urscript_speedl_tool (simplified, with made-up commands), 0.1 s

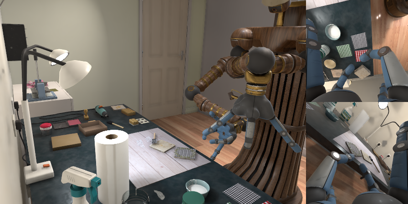R 301 521 1093, -85 10 -51, -52 0 86, 30, tips 0 -25 179, 144 0 160, 0 25 179, -144 0 159. L 329 353 709, 0 100 0, 40 0 92, 29, tips 0 24 163, 143 0 160, 0 -25 163, -144 0 159. Camera 568, 1 28 96, 100 -2 0

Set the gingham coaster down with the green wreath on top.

halt
